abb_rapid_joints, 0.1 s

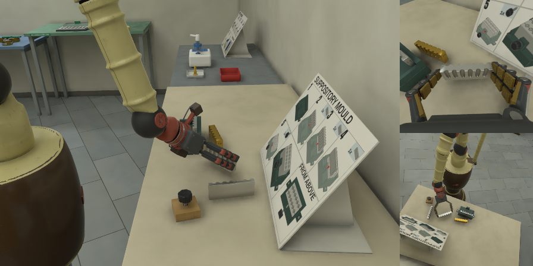R joints 27 7 54 102 118 41 20, 596 -107 934, 73 28 -62, 36 -93 0, 120. Torso joints 262. Base. Camera 280 -896 1426, 28 85 -45, 94 -33 -2
MoveAbsJ [27.1,6.5,53.6,102.3,118.0,41.3,20.1], vmax, fine, tool0;
g_MoveTo 119.5;
Set_torso [262.0];
Set_base [0.0,0.0,0.0];

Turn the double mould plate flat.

MoveAbsJ [26.9,7.2,54.3,101.5,119.0,41.6,19.1], vmax, fine, tool0;
g_MoveTo 107.6;
Set_base [0.0,0.1,0.0];
